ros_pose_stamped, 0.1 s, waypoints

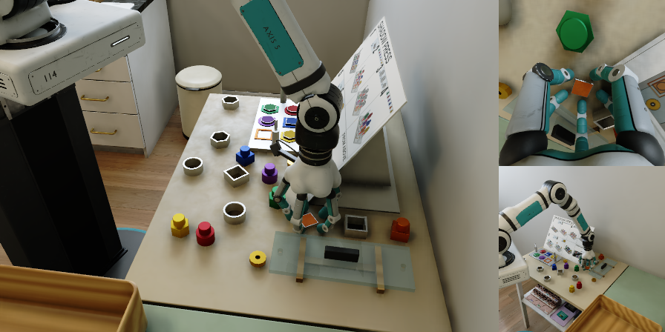R 631 101 796, 1 -4 -100, 95 30 0, 52, tips 0 -34 146, 32 -10 147, 20 28 147, -20 27 147, -32 -10 147. Base. Camera 834 -488 1418, -39 68 -62, 87 49 -1
pose: {position: {x: 0.6306, y: 0.1006, z: 0.7961}, orientation: {x: 0.592, y: 0.805, z: -0.012, w: 0.014}}
gripper: {position: 0.0518}
thumb: {thumb_x: 0.0000, thumb_y: -0.0339, thumb_z: 0.1464}
index: {index_x: 0.0321, index_y: -0.0104, index_z: 0.1466}
middle: {middle_x: 0.0197, middle_y: 0.0275, middle_z: 0.1468}
ring: {ring_x: -0.0201, ring_y: 0.0275, ring_z: 0.1469}
little: {little_x: -0.0318, little_y: -0.0103, little_z: 0.1466}
base: {forward: 0.0000, left: 0.0000, turn_left: 0.000}

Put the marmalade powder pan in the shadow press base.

pose: {position: {x: 0.6299, y: 0.1010, z: 0.7943}, orientation: {x: 0.594, y: 0.804, z: -0.011, w: 0.012}}
gripper: {position: 0.0530}
thumb: {thumb_x: 0.0000, thumb_y: -0.0337, thumb_z: 0.1464}
index: {index_x: 0.0322, index_y: -0.0103, index_z: 0.1467}
middle: {middle_x: 0.0198, middle_y: 0.0277, middle_z: 0.1465}
ring: {ring_x: -0.0205, ring_y: 0.0279, ring_z: 0.1466}
little: {little_x: -0.0325, little_y: -0.0102, little_z: 0.1467}
base: {forward: -0.0002, left: 0.0002, turn_left: 0.000}
